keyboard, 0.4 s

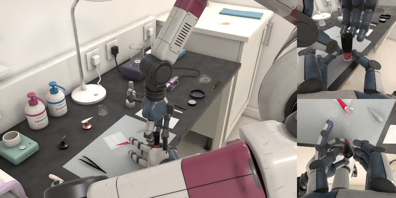R 20 567 673, 0 100 0, 39 0 92, 39, tips 0 -28 145, 23 25 146, 0 28 147, -23 25 146. L 23 612 669, -21 31 93, 98 13 17, 20, tips 0 21 144, 23 -78 145, 0 -16 146, -23 -77 145. Camera 638, 0 54 84, 100 0 0

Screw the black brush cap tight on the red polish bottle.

R> d3 r39 z11 thumb 0 -5 0 index 0 7 0 middle 0 6 -1 ring 0 7 0 L> z4 thumb 0 15 4 middle 0 -25 10
